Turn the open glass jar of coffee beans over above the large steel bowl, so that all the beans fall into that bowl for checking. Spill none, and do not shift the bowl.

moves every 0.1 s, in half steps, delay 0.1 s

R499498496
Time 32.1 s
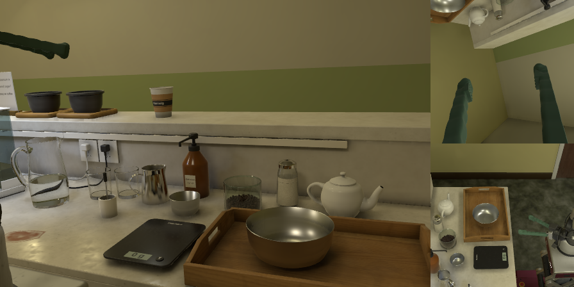C512 R432486440580527554445498583096e422422345

R502502499501502502500
R507506503506504506500
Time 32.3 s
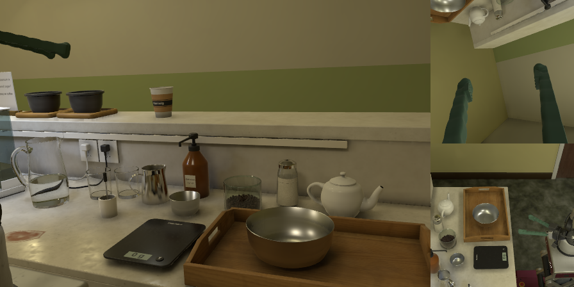C512 R432487440580527553445497584096e422422345

R518514510511510509500
R530524513517516515500
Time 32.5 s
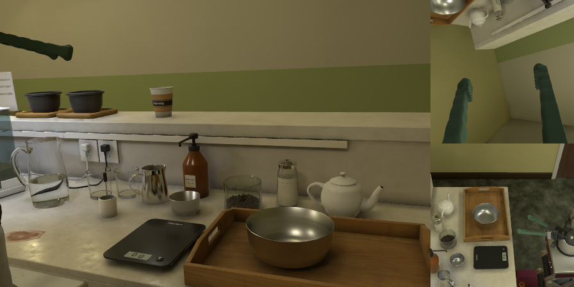C512 R434488442581528552448492585096e421422346

R539530520520518520500
R542532520523520523500
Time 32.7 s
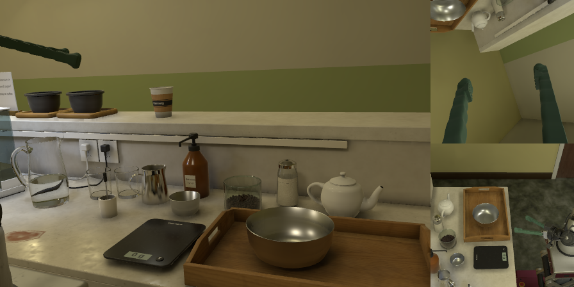C512 R439492444582530548455482588096e419422349

R544530519523520523500
R542532520523520521500
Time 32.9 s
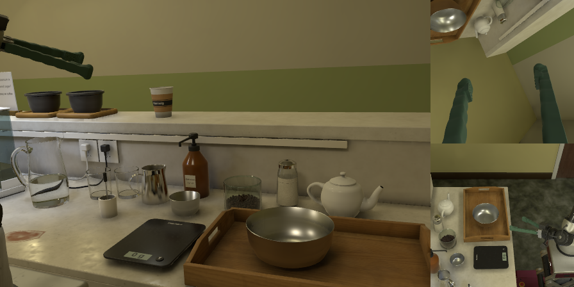C512 R444495447583533544464471589096e417421352

R543532522523520521500
R541532523523520523500
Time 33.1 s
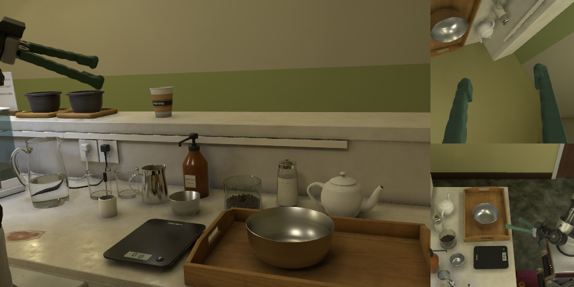C512 R449499449584536541474461588096e416421356

R543534522523520523500
R542534520524520522500
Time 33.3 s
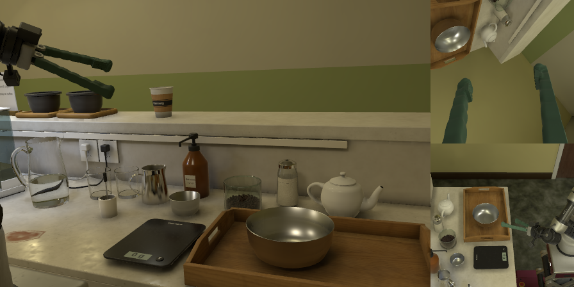C512 R454502452584540537485452586096e415422359

R540532521524520522500
R540532521523520523500
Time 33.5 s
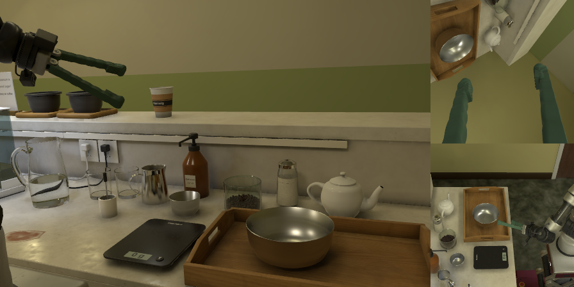C512 R458506455583544534496443582096e414422363

R543534522523520523500
R541534523523520521500
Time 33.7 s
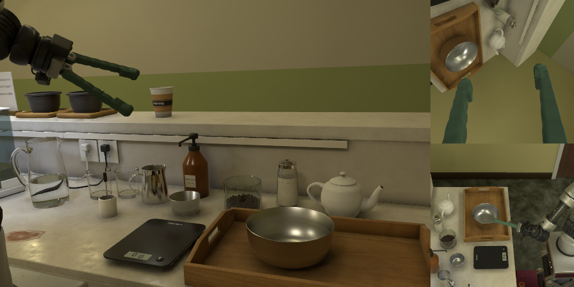C512 R463510458582548532507437577096e413422367

R541534523523520521500
R540534521522520522492
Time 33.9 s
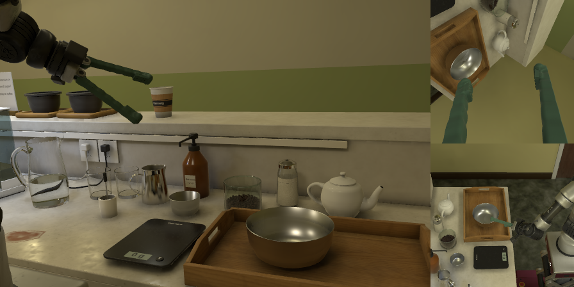C512 R468514461580552530518432571096e413423371

R540532521523520523500
R540534521524520522487
